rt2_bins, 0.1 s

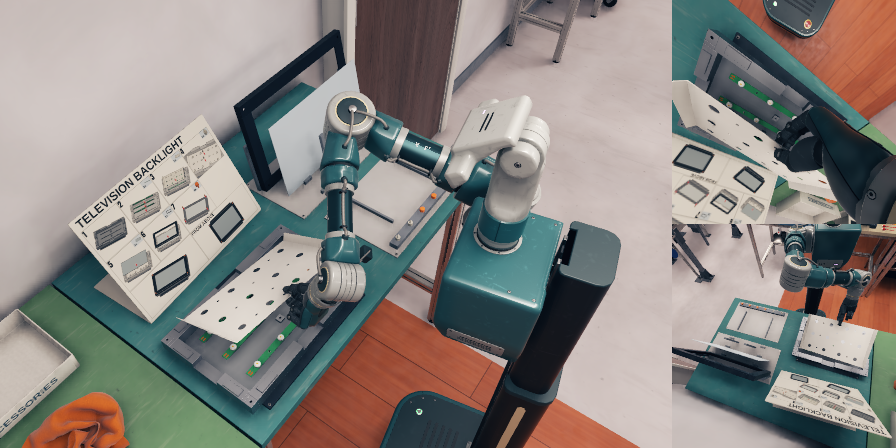R 419 94 149, 91 -19 -38, -36 15 -92, 0, tips 16 40 124, 24 52 125, 7 52 125, -11 43 56, -22 42 51. Base. Camera 29 692 1205, 27 -59 -76, -91 -42 -1

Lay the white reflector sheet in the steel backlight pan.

0 129 127 121 124 128 131 254 128 128 128 128 128 128 128 128 128 128 128 128 128 128 128 128 128 128
